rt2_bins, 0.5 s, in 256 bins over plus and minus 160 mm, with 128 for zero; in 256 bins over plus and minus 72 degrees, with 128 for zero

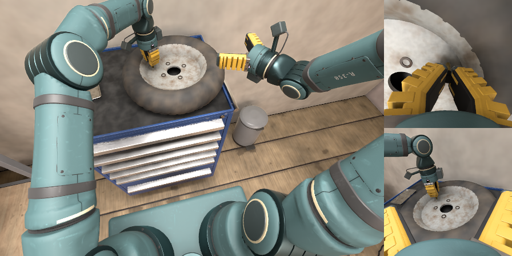R 491 -231 242, 85 52 -7, 52 -85 -2, 87. L 693 -6 88, 0 0 -100, 90 44 0, 3. Camera 76 -16 574, 50 -12 -86, -24 -97 0

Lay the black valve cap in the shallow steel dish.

0 128 128 128 128 128 128 1 128 128 128 128 128 217 255
